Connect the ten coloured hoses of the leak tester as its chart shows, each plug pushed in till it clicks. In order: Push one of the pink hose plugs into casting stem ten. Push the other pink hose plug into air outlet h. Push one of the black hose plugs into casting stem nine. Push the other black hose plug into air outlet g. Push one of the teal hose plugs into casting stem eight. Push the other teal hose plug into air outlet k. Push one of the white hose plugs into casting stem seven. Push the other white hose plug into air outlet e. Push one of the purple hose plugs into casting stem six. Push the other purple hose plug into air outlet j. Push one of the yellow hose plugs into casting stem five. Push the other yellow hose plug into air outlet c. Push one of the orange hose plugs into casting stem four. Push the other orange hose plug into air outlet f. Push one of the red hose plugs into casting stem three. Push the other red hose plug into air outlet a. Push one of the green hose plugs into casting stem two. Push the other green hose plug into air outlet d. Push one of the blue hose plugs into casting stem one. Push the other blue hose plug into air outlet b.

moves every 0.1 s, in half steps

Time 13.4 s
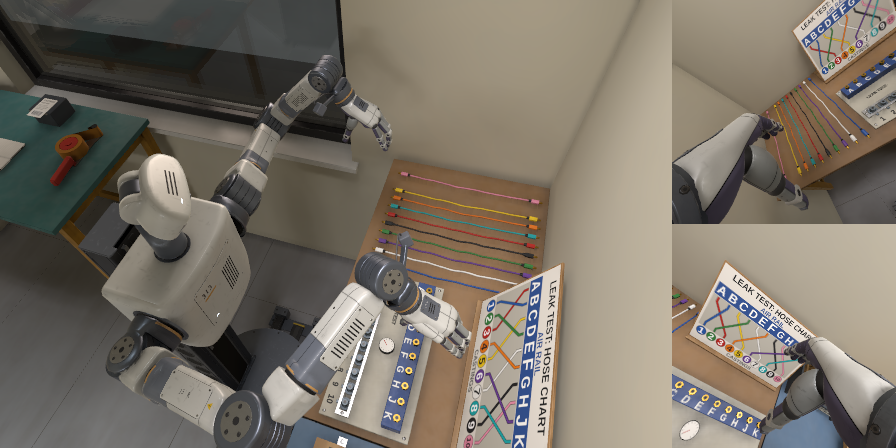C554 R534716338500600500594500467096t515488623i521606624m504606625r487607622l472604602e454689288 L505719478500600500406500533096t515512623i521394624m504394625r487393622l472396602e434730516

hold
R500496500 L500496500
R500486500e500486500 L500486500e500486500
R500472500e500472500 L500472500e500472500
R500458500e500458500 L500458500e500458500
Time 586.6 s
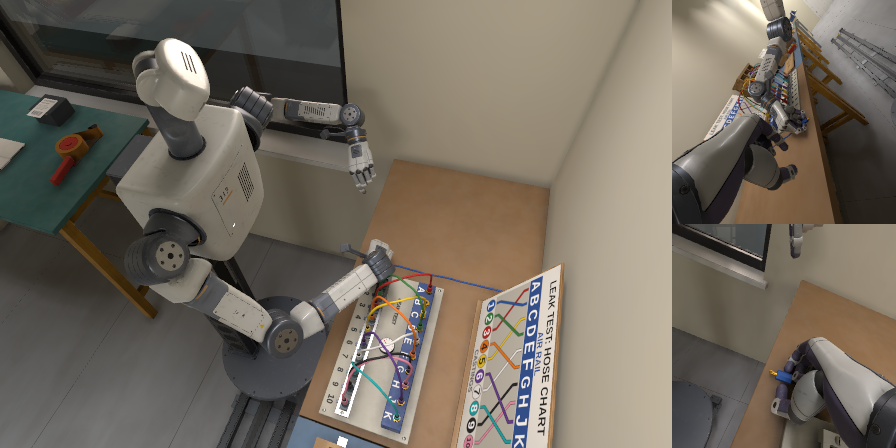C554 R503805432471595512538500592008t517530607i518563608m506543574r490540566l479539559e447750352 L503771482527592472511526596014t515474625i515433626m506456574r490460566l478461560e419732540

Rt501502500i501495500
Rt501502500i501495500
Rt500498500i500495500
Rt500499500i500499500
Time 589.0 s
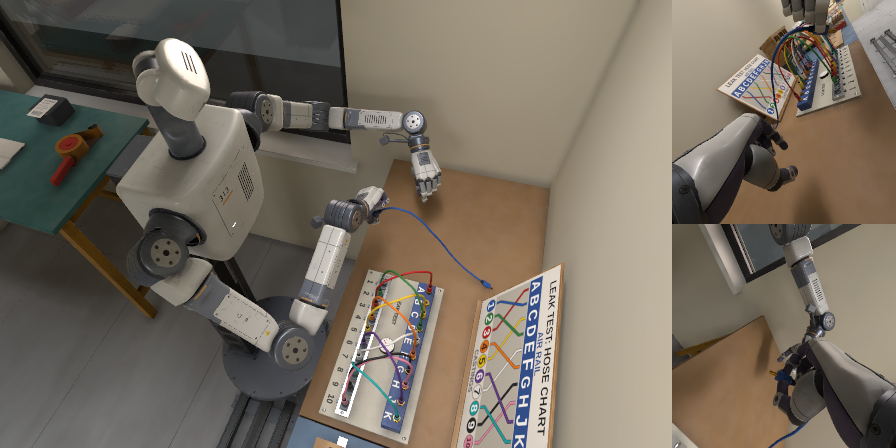C554 R513749438553585509507485599001t518535606i519557607m506545563r490542556l478542550e456739340 L549771469506595470482531594016t515475625i515432626m506456574r490460566l478461560e467737527

R512462508499488459500 L561500461498490511500
R513464509497488458500 L560500459498490511500
R513468509496490459500 L554502460499492510500
R512468508498490460500 L550500461498492509500
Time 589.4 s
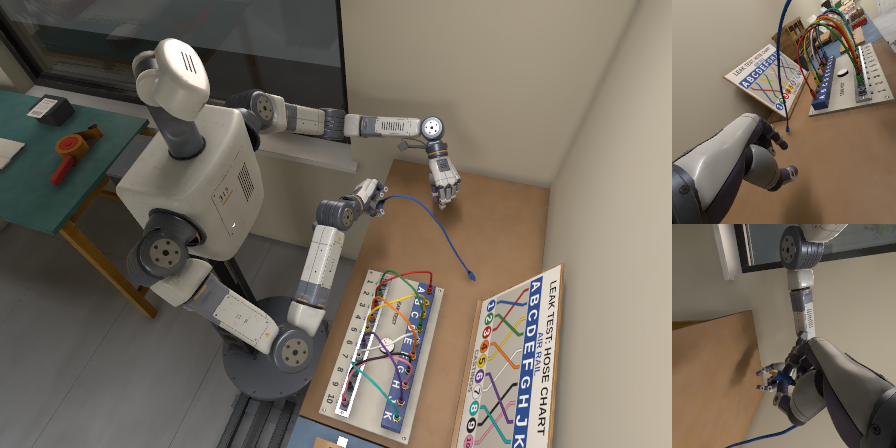C554 R516741440573567513495487599001t518535606i519557607m506545563r490542556l478542550e456738338 L561772461500595469474530592016t515475625i515432626m506456574r490460566l478461560e479737517

R513468506498490460500 L545500465498492509500
R512472505498490463500 L539500471499492507500
R510476506498490466500 L535500475499494507500
R510492506498492472500 L530500478499496504500
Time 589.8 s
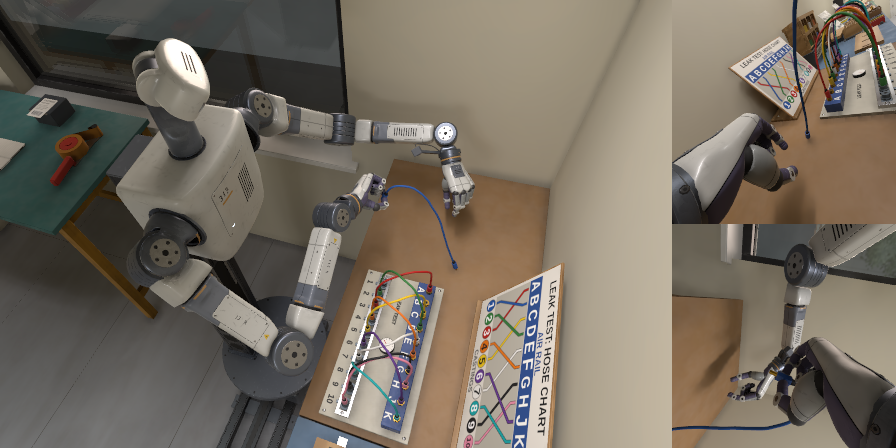C554 R519734441586547517486491599001t518535606i519557607m506545563r490542556l478542550e456738337 L569772455496594467468530590016t515475625i515432626m506456574r490460566l478461560e487736509

R509510505499494477500 L526500480499496504500
R506520502499496486500 L518502486
R503514500 L509500492
R500504500500498497500
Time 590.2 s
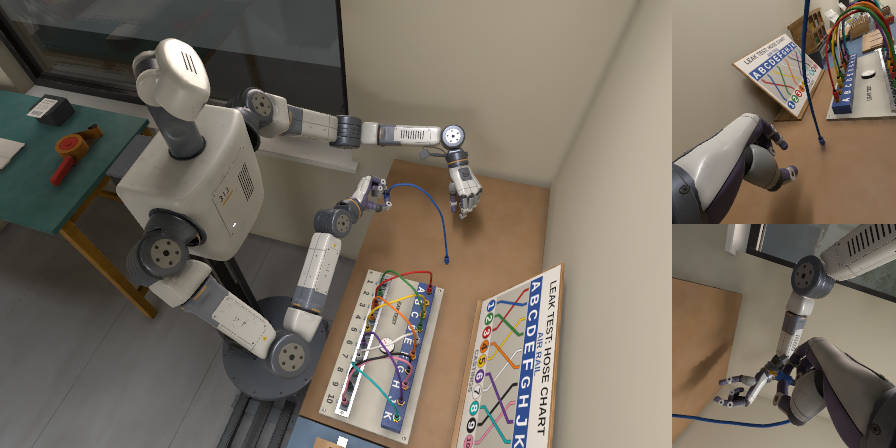C554 R521736442590538519482493598001t518535606i519557607m506545563r490542556l478542550e454739336 L572772452495594467466529589016t515475625i515432626m506456574r490460566l478461560e490734505

hold
hold
hold
hold
